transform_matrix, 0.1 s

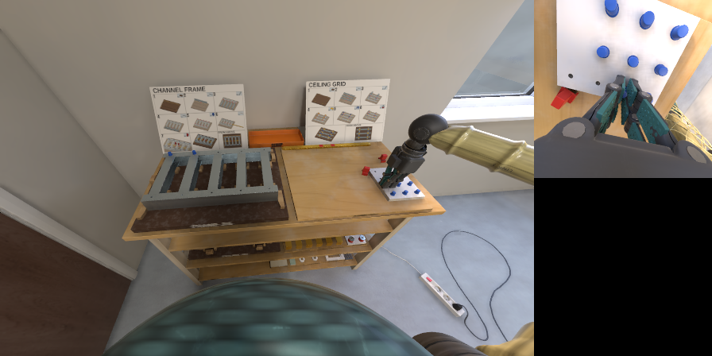R 597 -469 47, 0 0 -100, -100 -9 0, 7. Base. Head 0 46. Camera 131 -1 553, 70 0 -72, 0 -100 0
matrix: 0.090 -0.996 -0.002 0.597 -0.996 -0.090 0.004 -0.469 -0.004 0.002 -1.000 0.047; gripper: 0.007
base: 0.000 0.000 0.000
head: 0.000 0.800

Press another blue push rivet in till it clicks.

matrix: 0.090 -0.996 -0.001 0.597 -0.996 -0.090 0.002 -0.468 -0.003 0.001 -1.000 0.064; gripper: 0.000
